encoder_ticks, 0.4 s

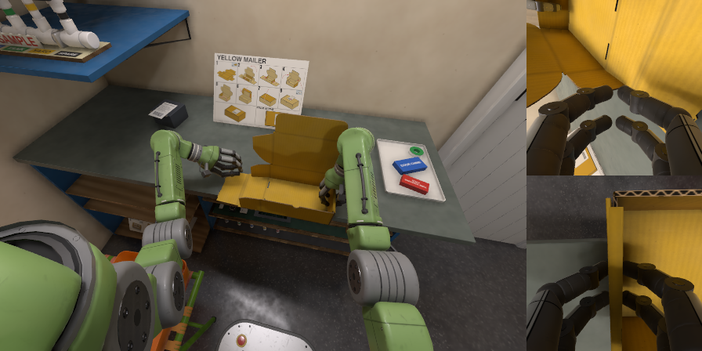R joints -10 7 68 34 54 -139 -28, 567 -107 840, 0 0 -100, -3 100 0, 8, tips 18 -10 147, 18 13 147, -18 13 147, -18 -11 147. L joints 27 21 24 61 104 -130 -32, 611 241 862, 30 -76 -57, -21 53 -82, 4, tips 19 10 147, 18 -9 146, -18 -10 147, -18 9 146. Torso joints 620. Base. Head 14 50. Camera 109 20 1463, 62 15 -77, 24 -97 0
1929,2129,2817,2434,2657,462,1734,8,18,-10,147,18,13,147,-18,13,147,-18,-11,147,2359,2292,2316,2746,3236,563,1680,4,19,10,147,18,-9,146,-18,-10,147,-18,9,146,620,0,0,2048,2206,2616

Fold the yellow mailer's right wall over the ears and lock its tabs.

1927,2129,2815,2435,2654,465,1734,33,18,-26,146,18,28,146,-18,28,146,-18,-28,146,2359,2292,2316,2746,3236,563,1680,4,19,10,147,18,-10,146,-18,-10,147,-18,10,146,620,0,0,2048,2205,2615
